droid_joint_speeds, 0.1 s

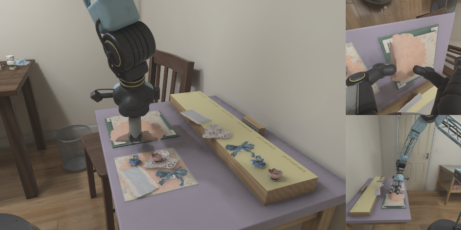R joints 9 49 -2 108 47 38 -142, 672 11 40, 0 44 -90, -1 90 44, 40, tips 0 -30 156, 30 125 157, 0 33 160, -30 122 159. Torso joints 558. Base. Camera 708 -638 373, 10 90 -42, 99 -10 1

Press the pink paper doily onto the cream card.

[-0.37, -0.04, -0.22, 0.07, -0.18, -0.31, 0.33, 0.69, 0.000, -0.012, 0.000, 0.000, 0.000, 0.000, 0.000, 0.000, 0.000, 0.000, 0.000, 0.000, -0.001, 0.000, 0.000, 0.00]
